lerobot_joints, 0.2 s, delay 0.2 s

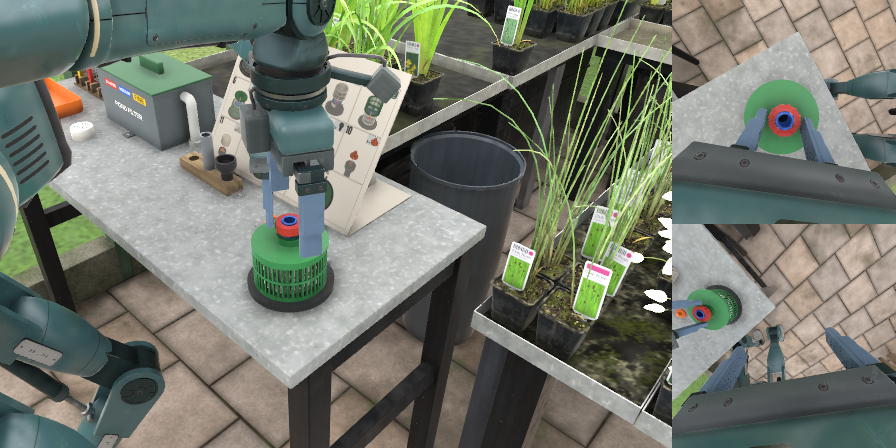R joints -20 136 32 108 -48 81 -144, 397 -273 1077, 0 0 -100, 0 -100 0, 110. L joints 103 14 -109 88 -62 58 139, 447 -51 905, -10 -35 -93, -97 25 0, 48. Torso joints 333. Base. Camera 275 -745 1409, 27 77 -58, 95 -32 2
{"right_j1.pos": -20.4, "right_j2.pos": 136.0, "right_j3.pos": 32.5, "right_j4.pos": 107.8, "right_j5.pos": -48.2, "right_j6.pos": 81.1, "right_j7.pos": -144.0, "right_grip.pos": 100, "left_j1.pos": 103.2, "left_j2.pos": 14.5, "left_j3.pos": -108.9, "left_j4.pos": 88.2, "left_j5.pos": -62.0, "left_j6.pos": 58.4, "left_j7.pos": 139.4, "left_grip.pos": 44, "t1.pos": 332.9, "forward.pos": 0.0, "left.pos": 0.0, "turn_left.pos": 0.0}

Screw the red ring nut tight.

{"right_j1.pos": -20.4, "right_j2.pos": 136.0, "right_j3.pos": 32.4, "right_j4.pos": 107.8, "right_j5.pos": -48.2, "right_j6.pos": 81.1, "right_j7.pos": -144.0, "right_grip.pos": 100, "left_j1.pos": 106.0, "left_j2.pos": 10.0, "left_j3.pos": -111.1, "left_j4.pos": 86.5, "left_j5.pos": -63.3, "left_j6.pos": 61.9, "left_j7.pos": 142.8, "left_grip.pos": 44, "t1.pos": 332.9, "forward.pos": 0.0, "left.pos": 0.0, "turn_left.pos": 0.0}
